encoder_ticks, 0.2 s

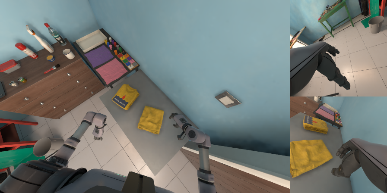R joints -17 20 104 -132 55 144, 359 -175 205, -1 13 -99, 84 54 7, 44, tips 15 17 124, 23 76 126, 5 76 126, -13 76 122, -34 77 110. L joints -22 30 91 -160 102 -15, 144 392 93, 5 0 -100, 96 -29 5, 96, tips 15 11 124, 26 -104 125, 5 -104 125, -16 -104 122, -39 -98 106. Torso joints 683. Base. Camera 214 14 991, 35 9 -93, 25 -97 0
1860,2275,3230,542,2670,3685,44,15,17,124,23,76,126,5,76,126,-13,76,122,-34,77,110,1796,2392,3085,226,3204,1876,96,15,11,124,26,-104,125,5,-104,125,-16,-104,122,-39,-98,106,683,0,0,2048

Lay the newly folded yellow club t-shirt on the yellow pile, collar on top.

1871,2260,3222,527,2674,3687,44,15,18,124,23,76,126,5,76,126,-13,76,122,-34,76,110,1807,2378,3096,239,3182,1934,90,15,-1,127,26,-101,126,5,-103,126,-16,-102,122,-39,-99,104,683,0,0,2048
